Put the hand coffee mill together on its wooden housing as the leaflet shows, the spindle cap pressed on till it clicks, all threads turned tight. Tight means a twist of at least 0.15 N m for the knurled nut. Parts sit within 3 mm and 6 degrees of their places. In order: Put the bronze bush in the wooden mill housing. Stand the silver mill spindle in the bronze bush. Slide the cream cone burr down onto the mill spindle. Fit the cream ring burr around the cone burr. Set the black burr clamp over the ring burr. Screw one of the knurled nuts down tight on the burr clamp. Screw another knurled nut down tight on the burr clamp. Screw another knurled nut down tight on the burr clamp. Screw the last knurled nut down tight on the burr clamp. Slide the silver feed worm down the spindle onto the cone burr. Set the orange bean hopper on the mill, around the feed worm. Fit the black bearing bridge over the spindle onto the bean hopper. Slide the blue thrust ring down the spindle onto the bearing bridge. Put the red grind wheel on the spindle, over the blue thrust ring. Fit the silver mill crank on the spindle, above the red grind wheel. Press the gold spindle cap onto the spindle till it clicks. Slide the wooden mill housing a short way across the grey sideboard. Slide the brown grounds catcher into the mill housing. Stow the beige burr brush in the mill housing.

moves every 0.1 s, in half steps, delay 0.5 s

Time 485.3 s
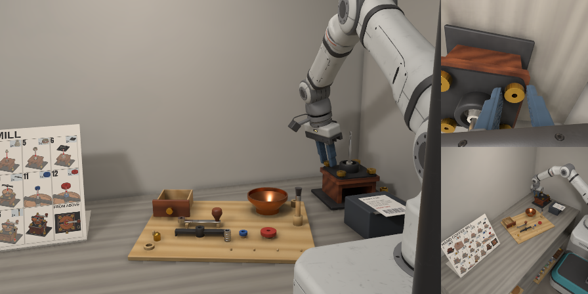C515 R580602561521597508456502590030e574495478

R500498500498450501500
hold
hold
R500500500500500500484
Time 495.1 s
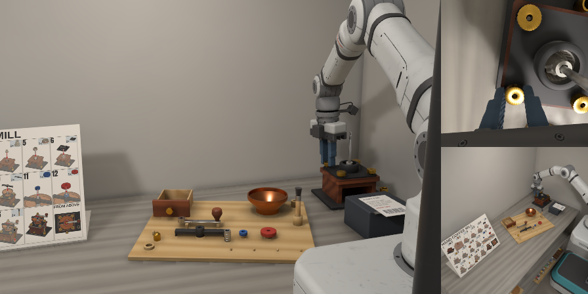C515 R579602561504600497533496406023e579499480

R500500500505608496500
R502500499505600496510
R502500499503564498508
hold
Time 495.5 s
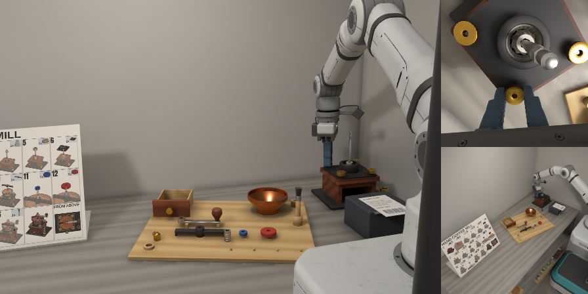C515 R579602561503600497447499415022e579499480

R500500500502504499500
hold
hold
R500498500500492500500
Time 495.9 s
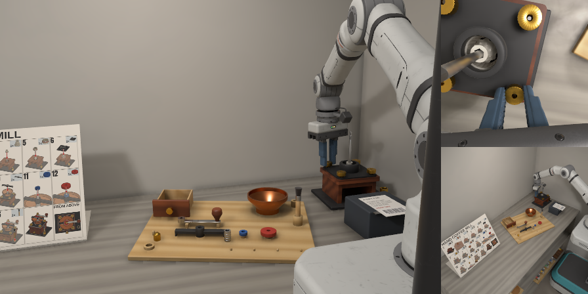C515 R579602561503600497407502463022e579499481

R502498499500456500500
R502498499498416501500
R500500500496396501500
R500500500496392501500
